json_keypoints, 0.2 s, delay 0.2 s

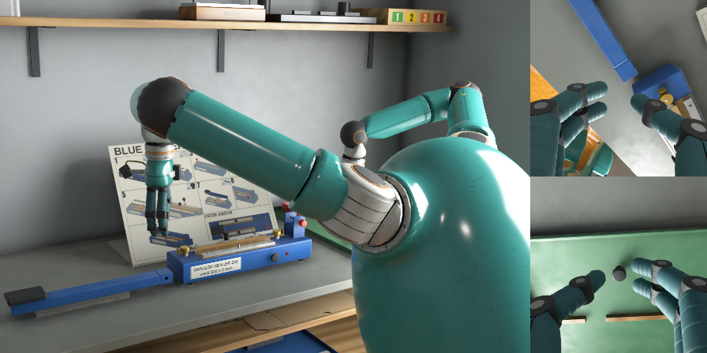R 387 -299 67, 0 -2 -100, 95 -31 1, 25, tips 0 -22 145, 12 20 146, -12 21 147. L 534 216 151, 0 -1 -100, 58 -81 0, 23, tips 0 21 145, 12 -19 147, -12 -19 147. Base. Camera -426 1056 578, 61 -75 -24, -77 -64 2
{"right": {"points": [386.5, -296.8, 187.0, 365.4, -291.6, 66.8, 408.6, -305.8, 67.2], "thumb": [0.0, -21.6, 144.9], "index": [11.5, 20.4, 146.2], "middle": [-11.5, 21.4, 147.0]}, "left": {"points": [534.1, 216.4, 270.9, 546.0, 198.5, 151.0, 521.3, 233.1, 150.9], "thumb": [0.0, 20.7, 145.4], "index": [11.5, -18.9, 146.6], "middle": [-11.5, -19.1, 146.6]}, "base": [0.0, 0.0, 0.000]}

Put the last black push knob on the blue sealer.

{"right": {"points": [377.9, -314.6, 173.5, 357.0, -309.6, 53.3, 399.9, -323.7, 53.7], "thumb": [0.0, -21.3, 144.9], "index": [11.5, 20.5, 146.2], "middle": [-11.5, 21.3, 147.0]}, "left": {"points": [534.4, 216.8, 270.7, 546.3, 198.7, 150.7, 521.4, 233.6, 150.6], "thumb": [0.0, 20.2, 145.8], "index": [11.5, -19.2, 146.7], "middle": [-11.5, -19.2, 146.5]}}
